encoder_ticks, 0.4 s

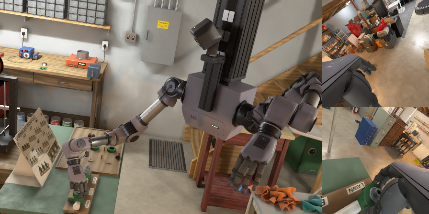R joints 18 27 75 62 -87 -79, 479 -378 82, -1 -1 -100, 31 95 -1, 50, tips 16 15 124, 23 80 125, 5 81 125, -12 41 58, -27 38 54. L joints -23 143 74 -26 44 166, 592 425 634, 0 0 -100, -100 0 0, 96, tips 15 12 123, 26 -105 124, 5 -106 125, -16 -106 122, -40 -102 103. Torso joints 792. Base. Camera 1479 728 1148, -76 -54 -36, -62 77 16
2249,2357,2896,2750,1056,1153,50,16,15,124,23,80,125,5,81,125,-12,41,58,-27,38,54,1789,3673,2885,1757,2551,3934,96,15,12,123,26,-105,124,5,-106,125,-16,-106,122,-40,-102,103,792,0,0,2048

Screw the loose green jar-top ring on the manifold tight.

2054,2320,3128,2453,1368,1827,35,17,41,119,22,65,123,5,66,122,-12,42,56,-27,39,53,1789,3675,2885,1757,2552,3935,96,15,12,123,26,-105,124,5,-106,125,-16,-106,122,-40,-102,103,792,0,0,2048
